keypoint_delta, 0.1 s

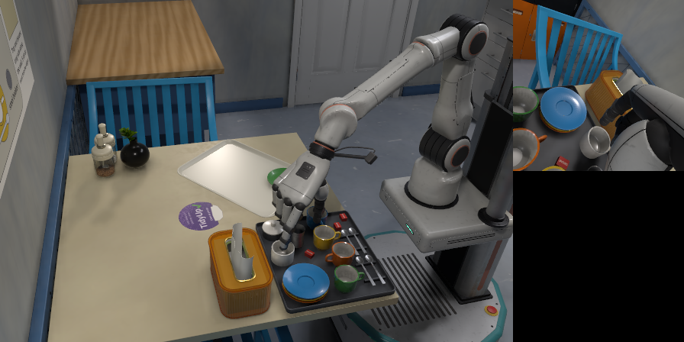R 135 816 926, -2 100 0, -66 -1 -75, 79, tips 22 -2 177, 21 135 178, 9 62 105, -14 58 93, -31 55 85. Base. Camera 1655, 2 57 82, 100 -3 0

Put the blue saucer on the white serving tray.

R504504450487501499511499492t500499500i500500500m500500500r500500500l500500500 B500500500
